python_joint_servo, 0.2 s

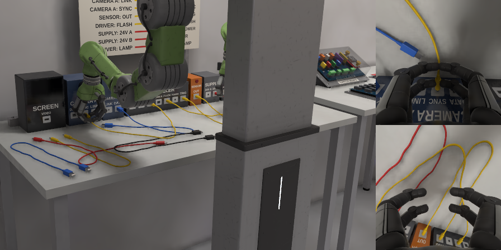R joints 23 -24 80 56 59 -146 -79, 438 -350 75, 1 0 -100, -42 91 0, 40, tips 18 -28 131, 18 28 130, -18 28 131, -18 -28 131. L joints -2 3 46 60 140 118 52, 592 177 26, 21 -1 -98, 1 100 0, 0, tips 19 6 133, 18 -5 132, -18 -11 131, -18 10 131. Torso joints 728. Base. Camera -963 904 551, 76 -57 -30, -60 -80 2
right.servo_j([0.408, -0.415, 1.392, 0.978, 1.028, -2.547, -1.385])
right.gripper.move(0.040)
right.move_thumb(0.018, -0.028, 0.131)
right.move_index(0.018, 0.028, 0.130)
right.move_middle(-0.018, 0.028, 0.131)
right.move_ring(-0.018, -0.028, 0.131)
left.servo_j([-0.042, 0.051, 0.795, 1.042, 2.443, 2.062, 0.903])
left.gripper.move(0.000)
left.move_thumb(0.019, 0.006, 0.133)
left.move_index(0.018, -0.005, 0.132)
left.move_middle(-0.018, -0.011, 0.131)
left.move_ring(-0.018, 0.010, 0.131)
torso.move(0.728)
base.move(0.000, 0.000, 0.000)

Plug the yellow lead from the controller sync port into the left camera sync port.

right.gripper.move(0.041)
left.servo_j([-0.042, 0.044, 0.800, 1.051, 2.443, 2.061, 0.902])
left.move_thumb(0.019, -0.020, 0.107)
left.move_index(0.018, 0.031, 0.094)
left.move_middle(-0.018, 0.023, 0.099)
left.move_ring(-0.018, -0.024, 0.099)
